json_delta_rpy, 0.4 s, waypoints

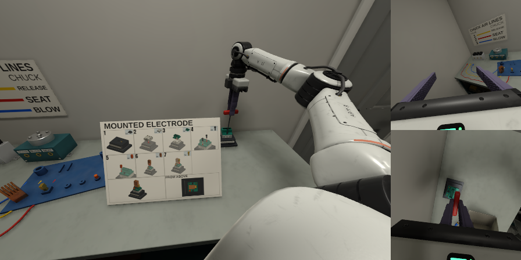R 456 -582 1086, 1 0 -100, -86 50 -1, 15. L 399 490 1341, 94 21 -27, 11 -93 -34, 128. Base. Head -42 34. Camera 136 -59 1373, 62 -55 -56, -67 -74 0

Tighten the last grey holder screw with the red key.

{"right": {"position": {"x": -0.4, "y": 0.2, "z": 0.0}, "rotation": {"roll": -0.1, "pitch": 0.3, "yaw": 50.6}, "grip": 0.00}, "left": {"position": {"x": -0.2, "y": 0.2, "z": 0.0}}, "head": {"pan": 0.1, "tilt": 0.0}}
